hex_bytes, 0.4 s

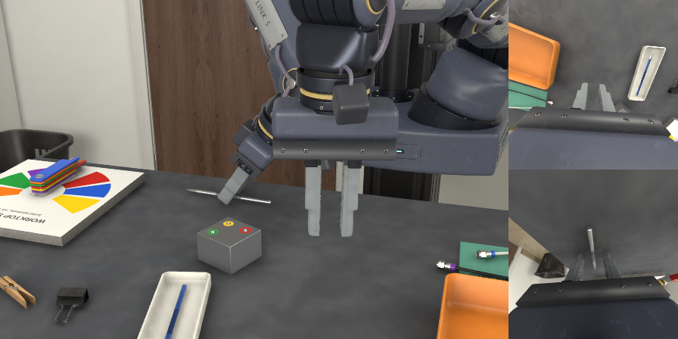R -43 396 892, -53 82 21, -38 0 -93, 36. L 69 274 536, 0 100 0, -100 0 7, 20. Camera 411, -1 38 93, 100 2 0

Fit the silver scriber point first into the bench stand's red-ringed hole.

800800800800800800FFF800800800800800800D0A
